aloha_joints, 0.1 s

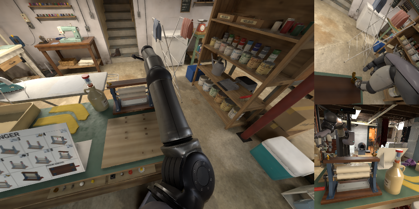R joints 123 35 -29 33 -6 -47 41, 549 -621 301, 19 5 -98, 24 -97 0, 15, tips 13 20 104, 13 59 105, 5 36 62, -8 34 55. Torso joints 827. Base. Head -56 46. Camera 96 -70 682, 39 -58 -72, -83 -56 0
[2.144, 0.619, -0.506, 0.580, -0.106, -0.817, 0.716, 0.19, 0.013, 0.020, 0.104, 0.013, 0.059, 0.105, 0.005, 0.036, 0.062, -0.008, 0.034, 0.055, 0.827, 0.000, 0.000, 0.000, -0.973, 0.797]

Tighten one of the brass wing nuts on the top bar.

[2.163, 0.571, -0.542, 0.638, -0.133, -0.763, 0.737, 0.11, 0.013, 0.024, 0.104, 0.013, 0.055, 0.105, 0.005, 0.036, 0.062, -0.008, 0.034, 0.055, 0.827, 0.000, 0.000, 0.000, -0.973, 0.797]
